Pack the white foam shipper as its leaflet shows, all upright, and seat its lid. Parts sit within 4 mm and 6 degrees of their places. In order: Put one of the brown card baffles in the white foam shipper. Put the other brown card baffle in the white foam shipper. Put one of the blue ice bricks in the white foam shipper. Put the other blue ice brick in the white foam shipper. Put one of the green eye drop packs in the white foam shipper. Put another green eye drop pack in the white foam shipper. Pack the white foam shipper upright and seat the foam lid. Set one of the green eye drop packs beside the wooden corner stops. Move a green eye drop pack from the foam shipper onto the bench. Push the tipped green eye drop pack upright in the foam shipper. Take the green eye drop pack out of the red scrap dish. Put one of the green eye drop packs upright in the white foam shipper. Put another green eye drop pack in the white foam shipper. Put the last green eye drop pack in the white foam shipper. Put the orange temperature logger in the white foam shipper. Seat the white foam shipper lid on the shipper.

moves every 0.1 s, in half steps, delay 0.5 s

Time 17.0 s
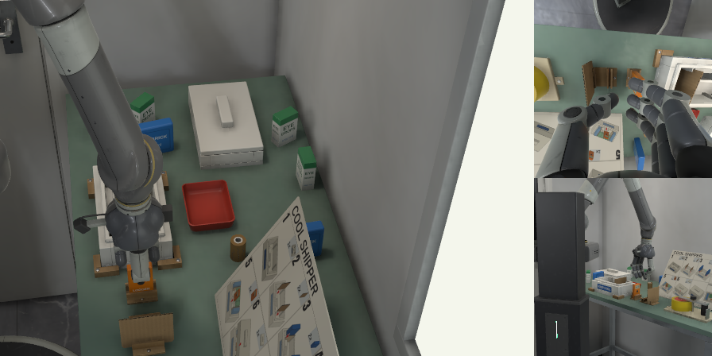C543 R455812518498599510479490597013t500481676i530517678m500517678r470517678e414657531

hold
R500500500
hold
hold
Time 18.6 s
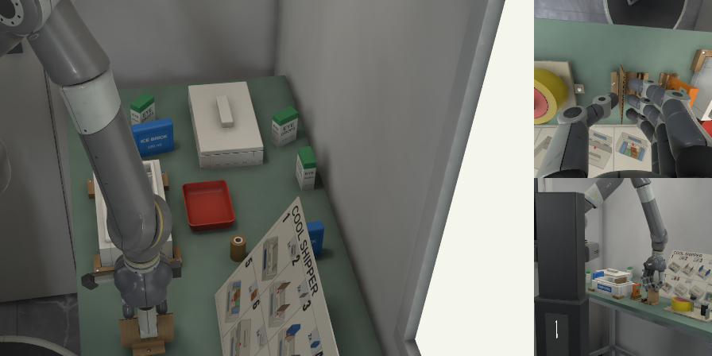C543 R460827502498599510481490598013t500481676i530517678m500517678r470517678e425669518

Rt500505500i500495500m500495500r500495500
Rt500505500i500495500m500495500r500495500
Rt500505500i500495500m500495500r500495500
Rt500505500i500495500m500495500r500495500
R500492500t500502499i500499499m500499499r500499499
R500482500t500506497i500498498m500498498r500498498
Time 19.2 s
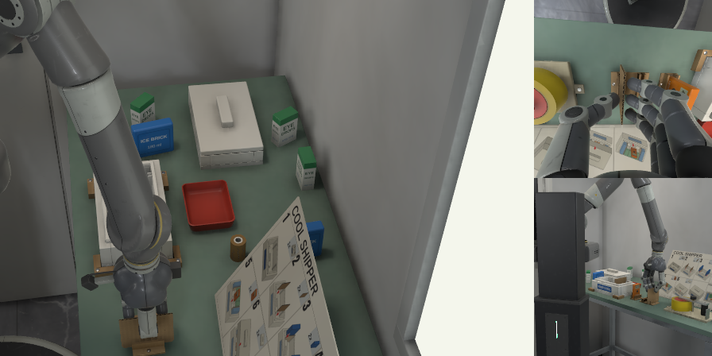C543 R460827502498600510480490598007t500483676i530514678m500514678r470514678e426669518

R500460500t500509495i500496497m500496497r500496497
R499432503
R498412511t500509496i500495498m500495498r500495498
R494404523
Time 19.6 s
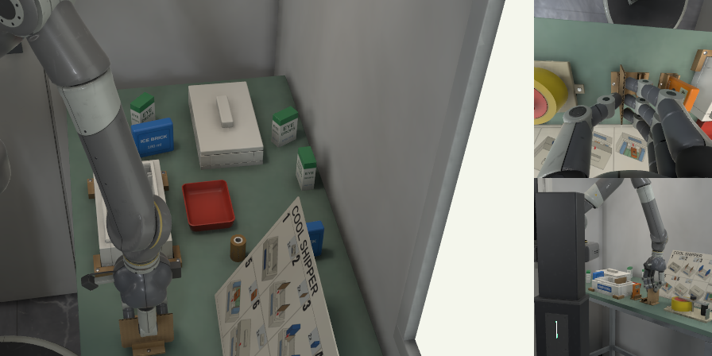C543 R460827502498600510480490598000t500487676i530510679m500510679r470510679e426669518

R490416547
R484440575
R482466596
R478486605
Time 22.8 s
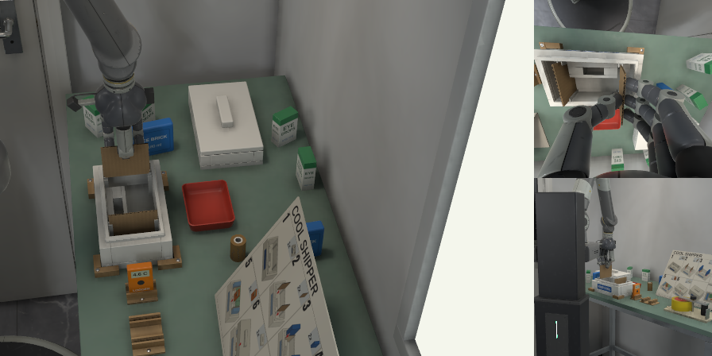C543 R440809596498600510480490598000t500488675i530510678m500510678r470510678e403653564

R500536500
R499528498
R499520498
R500510500
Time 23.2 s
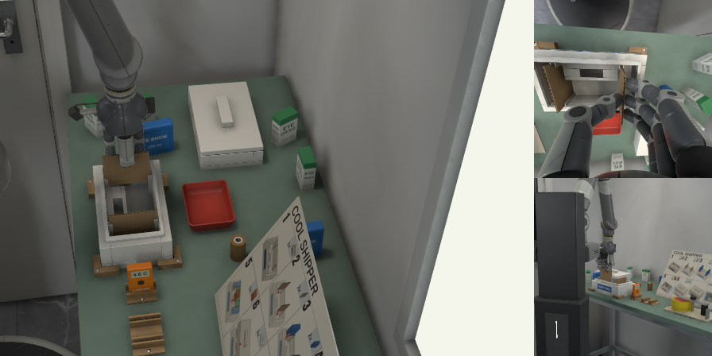C543 R440815596498600510480490598000t500488675i530510678m500510678r470510678e409656566

hold
R500500500
hold
Rt500507497i500496499m500496499r500497499
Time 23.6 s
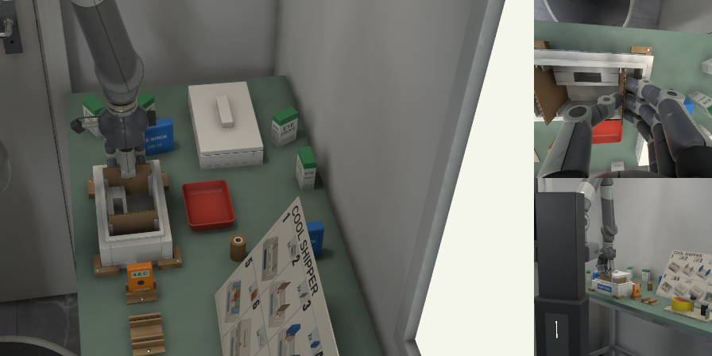C543 R440823596498600509480490598000t500488675i530510678m500510678r470510678e416661569

Rt500502499i500499500m500499500r500499500
R500498500t500499500i500501500m500501500r500501500
Rt500498500i500502500m500502500r500502500
R500496500t500497500i500503500m500503500r500503500
R500486500t500496500i500504500m500504500r500504500
R498474501t500495500i500505500m500505500r500505500e475482495
R497456499e457472490
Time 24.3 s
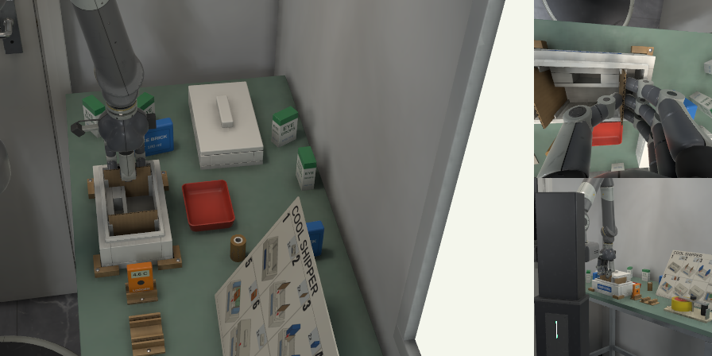C543 R440824596498600510480490598000t500488675i530510678m500510678r470510678e417662569

R500442500i500503500m500503500r500503500e446466483
R502450499e456472484
R500468500e472484490
R501486502e487494494
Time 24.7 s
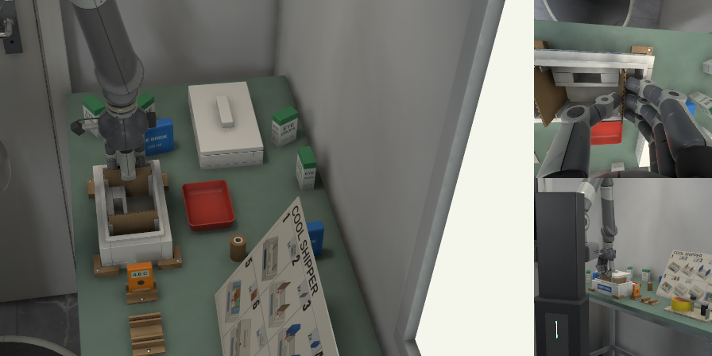C543 R440823596498600510480490598005t500485676i530513678m500513678r470513678e416661569

Re496498498
hold
R500500500
Rt500499500i500501500r500501501
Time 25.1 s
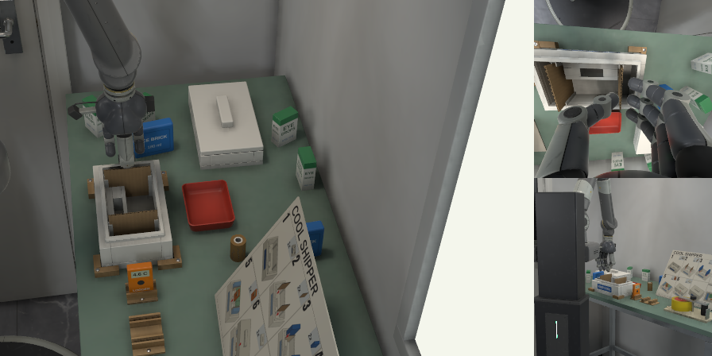C543 R440812596499600510480490598013t500481676i530517678m500517678r470517678e406654565

Rt500489504i500515504m500511503r500515504
Rt500469508i500548506m500534507r500548506
Rt500442504i500580494m500557503r500580494
Rt500441498i500585477m500559497r500578483
Rt500453492i500551480m500541493r500552480
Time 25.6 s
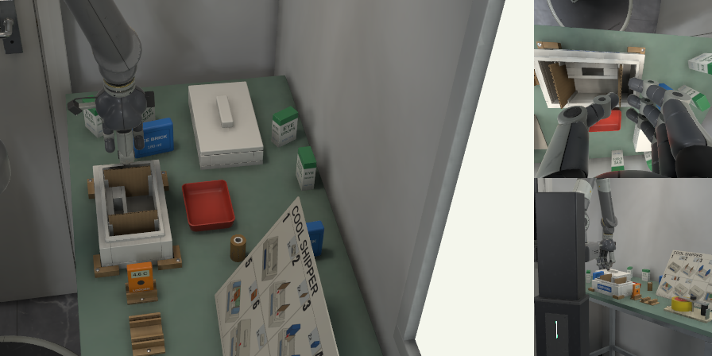C543 R440810596498600510480490598013t500481676i530517678m500517678r470517678e404653565

Rt500475493i500522487r500524486
Rt500488496i500512491r500514489
Rr500512491
Rt500502499i500508494m500496500
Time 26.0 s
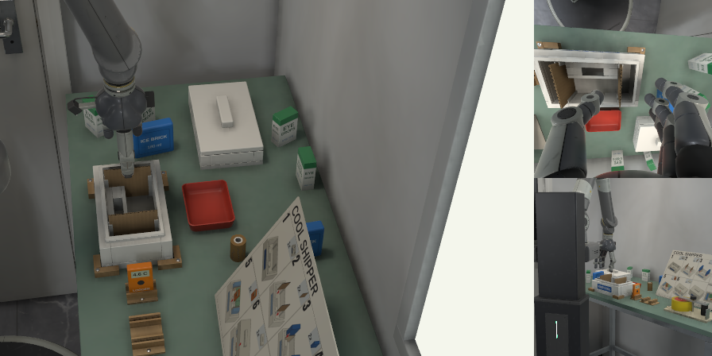C543 R440810596498600510480490598095t500443684i530579682m500561685r470579682e404653565

R502500506500506500500t500511500m500488500
R504500517500516500500
R508500531498530501500t500510499m500490499
R510500544497542499500t500508499m500489499
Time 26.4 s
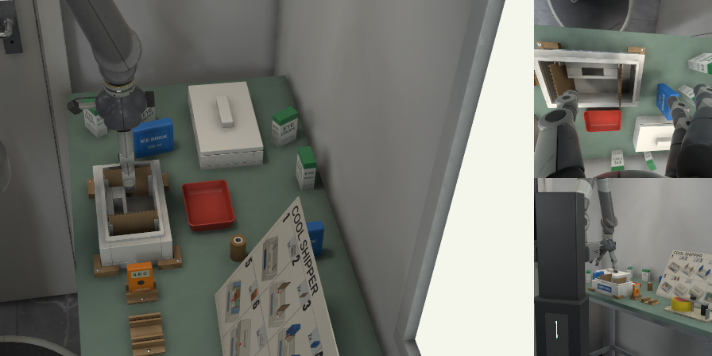C543 R440810596498600510480490598152t500409676i530619662m500590678r470618662e404653565

R511500553497550499500t500507500m500489500
R512500554497552499500t500506500m500495500
R513500553497552499500t500507499m500495500
R513500553498554501500t500507499
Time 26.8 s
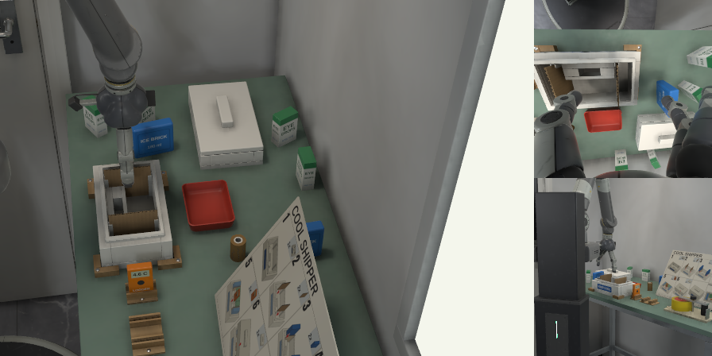C543 R441810599499600510489490599137t500418677i530624657m500578678r470624657e404654566

R512500554497554502500t500502501i500498501m500488501r500498502
R512498554497554502500t500499500i500501500m500499500r500501500
R512500554498552501500t500502500e475522557
R513500553498552501500t500504499e477524556
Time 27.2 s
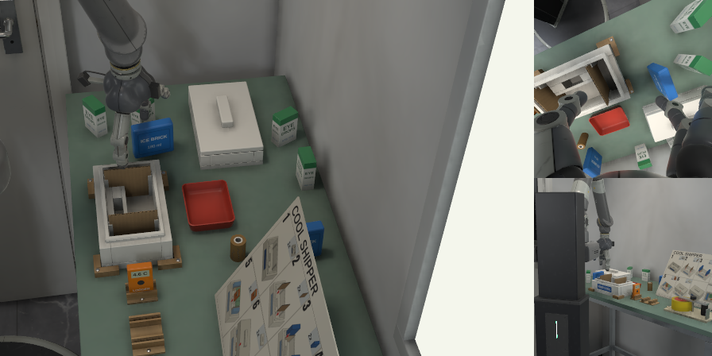C543 R444811610502600507527493596118t500426676i530624657m500568678r470624657e401656576

R513502556498552501500
R513508553498552501500
R512520552498542501500
R513530549500528500500
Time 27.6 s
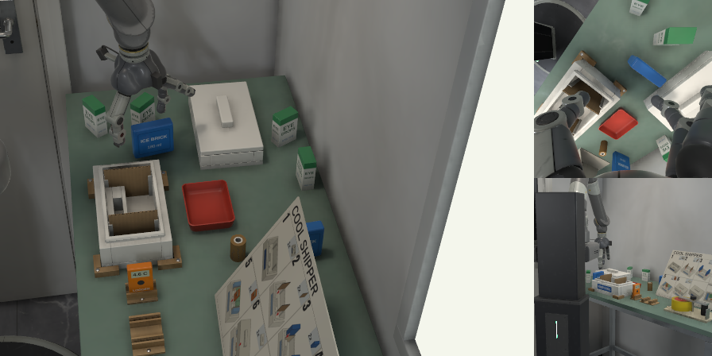C543 R446810622502600504564496576109t500430676i530624657m500561678r470625657e397659588

R509532532500514500500
R504526514
R499514503
hold
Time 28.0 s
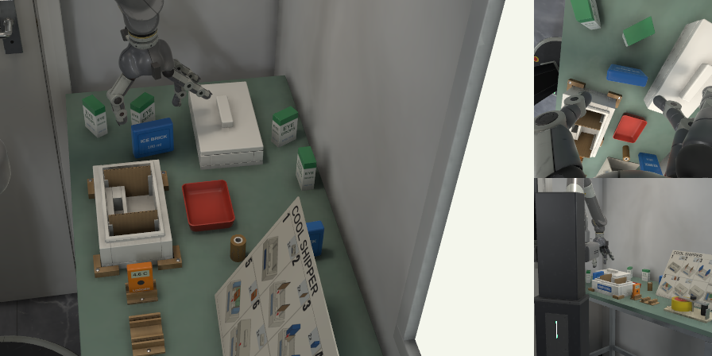C543 R449812634502600501589498545107t500434676i530625656m500564678r470624658e393666600

hold
hold
R497502495
R492504491500502500500
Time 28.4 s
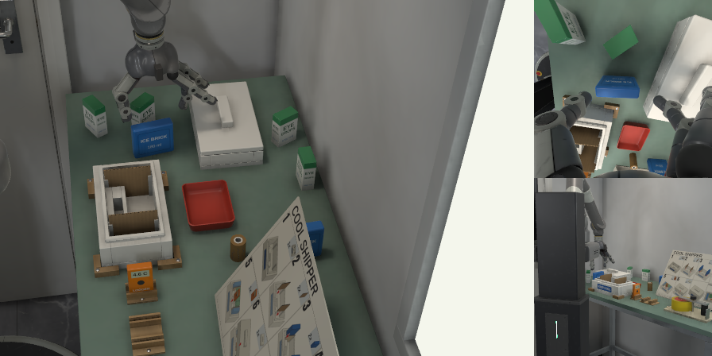C543 R451818640502600500593499536107t500434676i530625656m500564678r470624658e395673608

R493514493
R498524497
R499534498
R500536500
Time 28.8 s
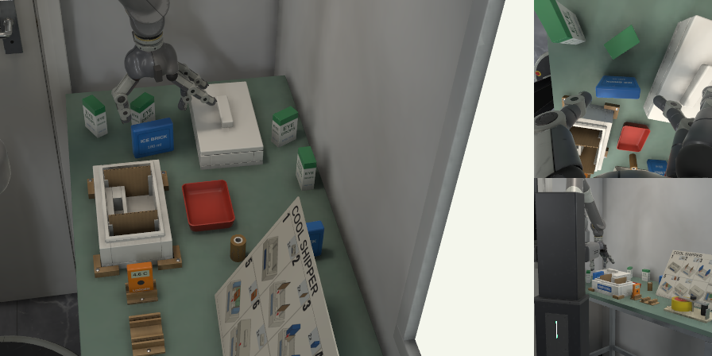C543 R451818639502600500593498537107t500434676i530625656m500564678r470624658e395673608

R499532498
R502520499502500499500
R500510500
hold
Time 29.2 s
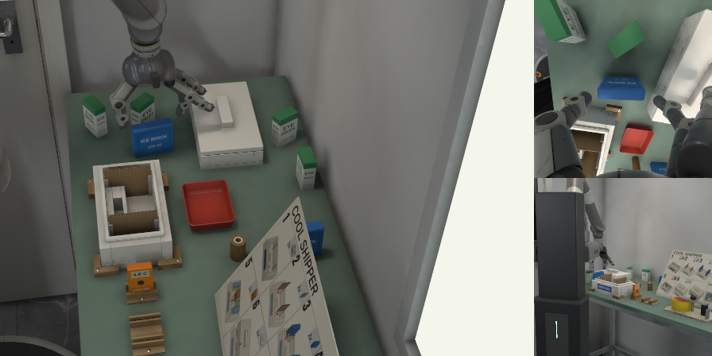C543 R450822638502600500593498536107t500434676i530625656m500564678r470624658e396674609

hold
hold
Rt500505500m500495500r500501499
hold
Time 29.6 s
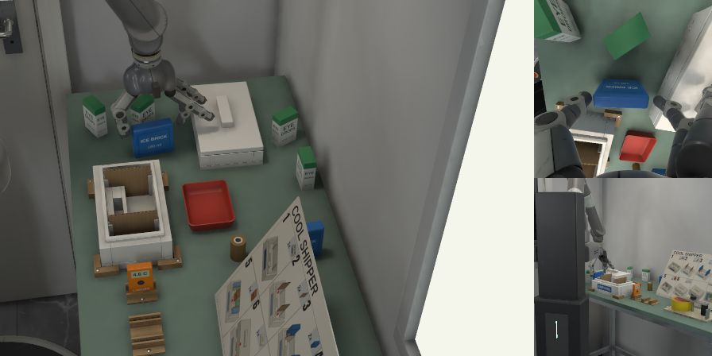C543 R450828638502600500593498536107t500434676i530625656m500564678r470624658e399678611

Rm500494500
Rt500503500m500495500
Rm500494500
Rt500502500m500495500
Rt500503500m500495500
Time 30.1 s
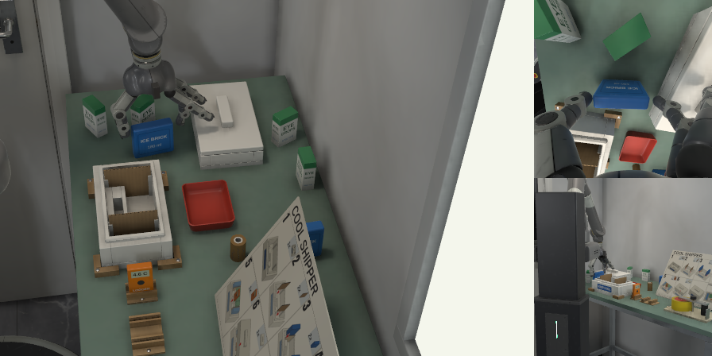C543 R449828638502600501593498536103t500436676i530625656m500562678r470624658e399678611

Rt500499500m500495500
Rt500502500i500499501
Rt500509500i500495505m500487499r500498501
Rt500515500i500493506m500479498r500494505
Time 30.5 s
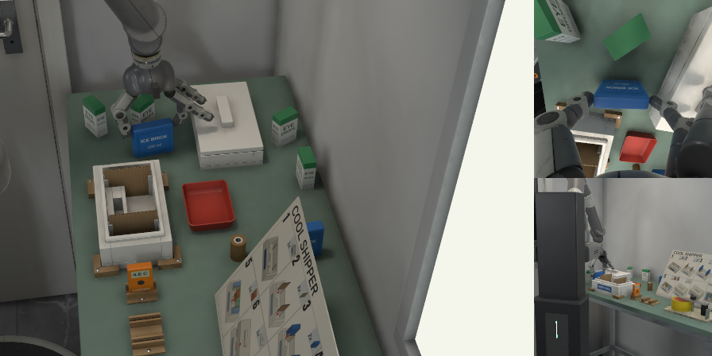C543 R449828638502600501593498536094t500438676i530625656m500555678r470623659e399678611

Rt500516500i500493506m500477497r500492507
R500492500t500518500i500492506m500475497r500493505
R500480500i500492506r500495504
R500458500i500492506r500495503
R499432498i500492505r500494504
R499410491i500492505
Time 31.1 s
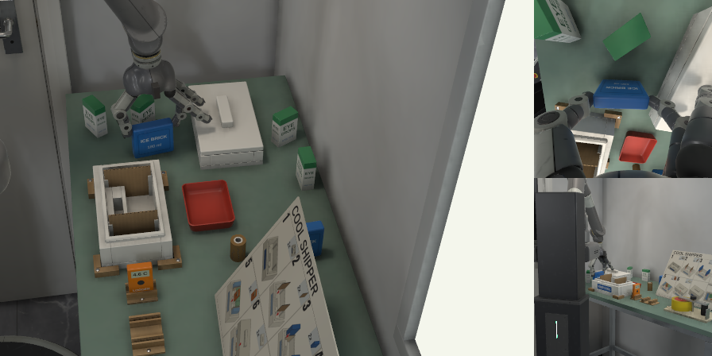C543 R449828638502600501593498536089t500440676i530620661m500552678r470616664e399678611

R496400479i500493504r500495503
R490410456498502501500i500493504
R483432430498508501500
R478458412498514501500i500495502r500497501
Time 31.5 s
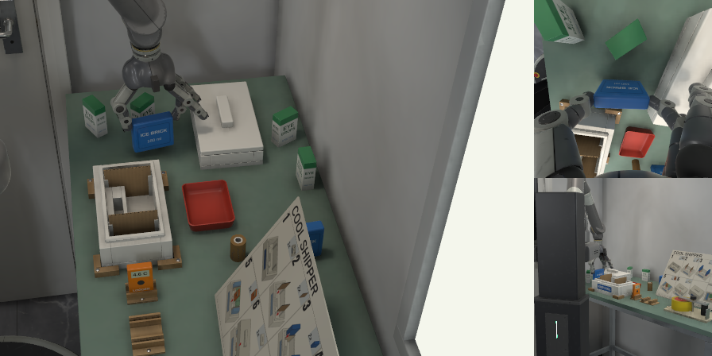C543 R449822638502600501593498536088t500441676i530611668m500552678r470609669e397675609

R475482399498516501500
R475496399498516501500i500497501r500497501
R477500407498514501500i500496501r500496502
R482504428498510501500r500495502
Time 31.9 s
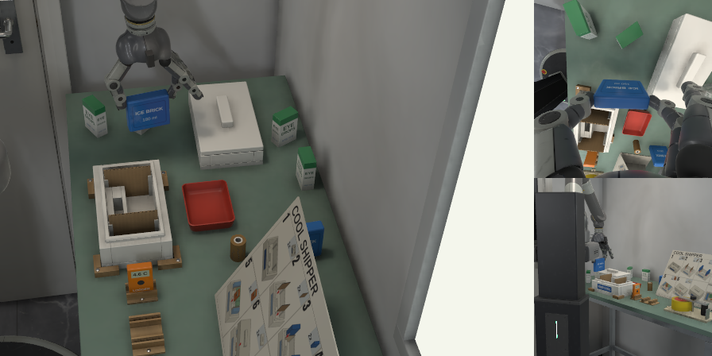C543 R448802631502600501594498535088t500441676i530602673m500552678r470604673e389662598

R489510454498506501500
R495510477
hold
hold
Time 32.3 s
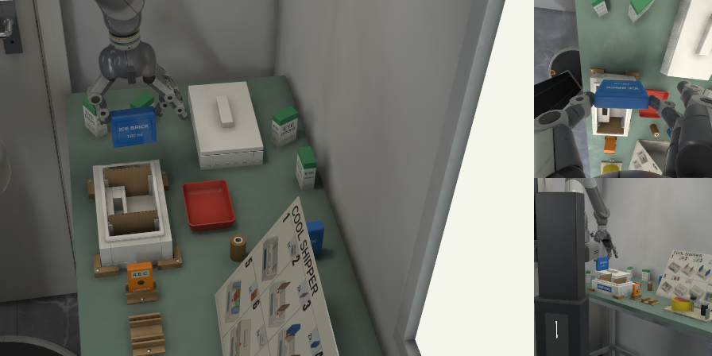C543 R442799610502600501597498523088t500441676i530597675m500552678r470600674e384653584

hold
hold
R500510500499500498500
R497522499
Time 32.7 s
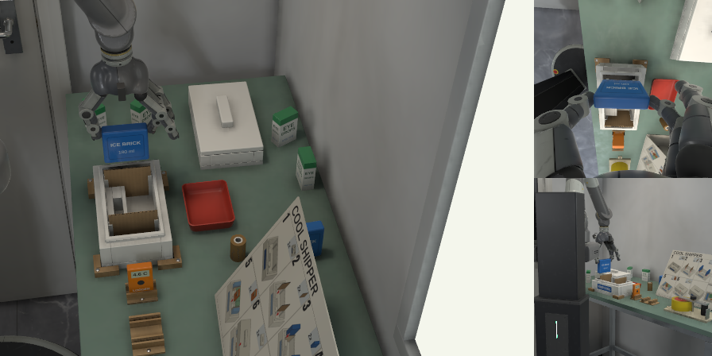C543 R440800601502600501598498520088t500441676i530594676m500552678r470595676e384651579

R497534499
R500544500
R500544500
R500540500e525520527
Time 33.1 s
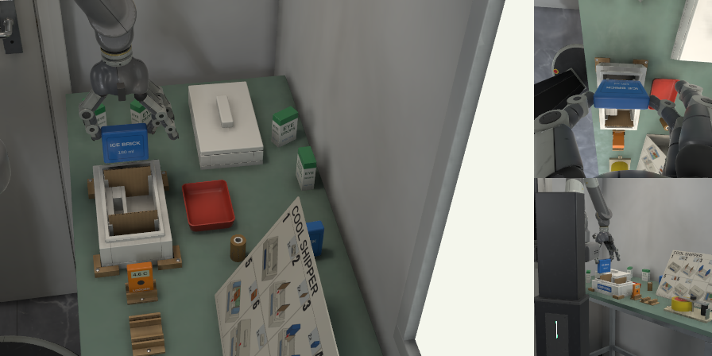C543 R440801601502600500598498520088t500441676i530594676m500552678r470595676e384651579

R499538498e524520522
R499538498e528520517
R502536499
R502534499
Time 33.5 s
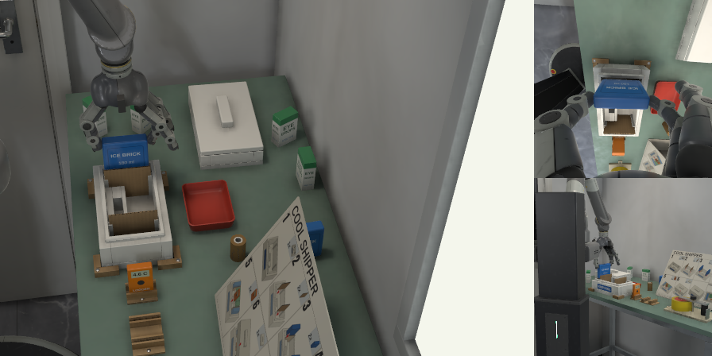C543 R440809601502600499598498520088t500441676i530594676m500552678r470595676e389655585

R499528498
R500520500
hold
R500500500
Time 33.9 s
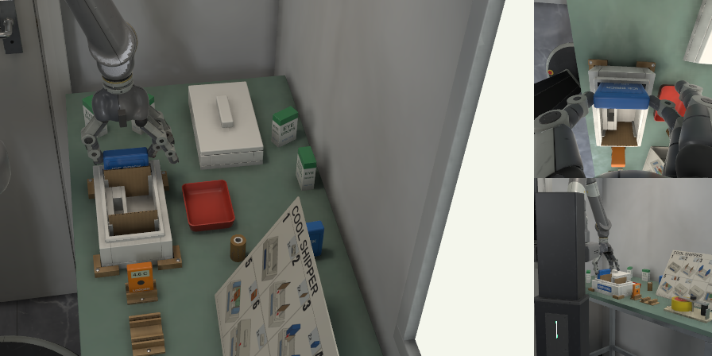C543 R440818601502600499598498520088t500441676i530594676m500552678r470595676e395660590

hold
hold
Rt500513499m500481498r500499500
Rt500504500m500493500
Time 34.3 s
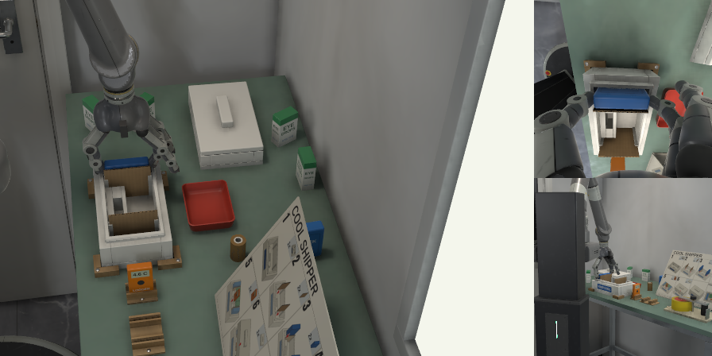C543 R440824601502600500598498520088t500441676i530594676m500552678r470595676e400664593

R500498500t500499500m500501500r500501500
R500494500t500498500m500502500r500501500
R500484500t500497501m500503500
R502472499
R508458495t500497500i500504498m500503500r500503498
R518450491500504500500t500496500i500513494m500508500r500513493
